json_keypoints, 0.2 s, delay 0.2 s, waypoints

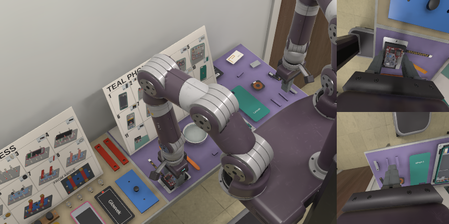R 283 -268 91, 0 1 -100, 0 100 1, 0. L 298 243 27, 1 -1 -100, 100 2 1, 51. Base. Camera -296 679 1401, 48 -35 -81, -63 -77 -4
{"right": {"points": [283.7, -269.3, 211.3, 283.3, -278.1, 91.2, 283.4, -258.1, 91.4]}, "left": {"points": [296.4, 243.3, 147.1, 333.1, 243.2, 27.5, 262.3, 242.0, 26.7]}, "base": [0.0, 0.0, 0.000]}

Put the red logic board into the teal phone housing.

{"right": {"points": [283.5, -269.6, 211.1, 283.1, -278.5, 91.0, 283.1, -258.3, 91.3]}, "left": {"points": [296.0, 242.7, 147.0, 330.8, 243.0, 27.4, 263.9, 242.0, 26.6]}, "base": [0.8, 0.0, 0.000]}
